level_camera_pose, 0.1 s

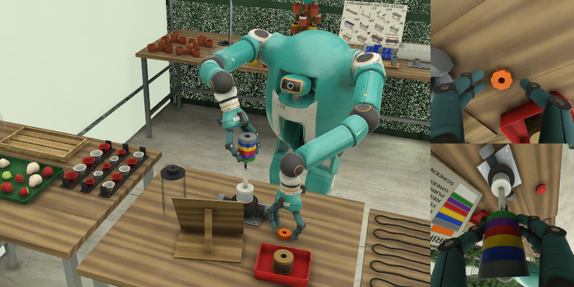R 100 745 1275, 33 88 -34, 71 0 70, 47, tips 0 -32 145, 12 32 147, -12 32 146. L 224 943 1150, 0 100 0, 66 0 -75, 61, tips 0 39 145, 12 -39 147, -12 -39 147. Base. Camera 975, 0 49 87, 100 -1 0
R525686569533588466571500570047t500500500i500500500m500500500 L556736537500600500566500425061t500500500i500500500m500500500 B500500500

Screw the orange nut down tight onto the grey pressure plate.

R525693569533588466571500570032t500512497i500491498m500491498 L556738537500600500566500425052t500495500i500505500m500505500
